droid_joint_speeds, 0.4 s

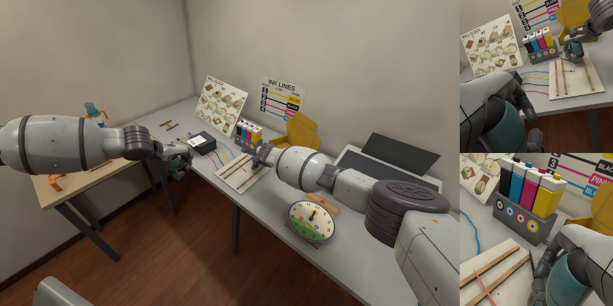R joints 84 5 -99 58 37 -42 86, 861 187 10, 6 25 -97, 100 0 6, 0, tips 24 46 133, 27 69 136, 9 54 80. L joints 108 87 -116 124 50 -41 58, 550 402 166, -1 -13 -99, -100 0 1, 4, tips 24 -40 133, 26 -76 136, 9 -54 93. Torso joints 533. Base. Camera 151 33 717, 69 29 -66, 39 -92 0

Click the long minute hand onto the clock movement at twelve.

[0.06, 0.09, 0.04, 0.19, -0.02, -0.14, 0.07, 1.00, 0.000, 0.000, 0.000, 0.000, 0.000, 0.000, 0.000, 0.003, -0.002, 0.00, 0.00, 0.00, 0.00, -0.01, -0.01, 0.00, 0.96, 0.000, 0.000, 0.000, 0.000, 0.000, 0.000, 0.000, 0.000, 0.000, 0.001, 0.000, 0.000, 0.000]
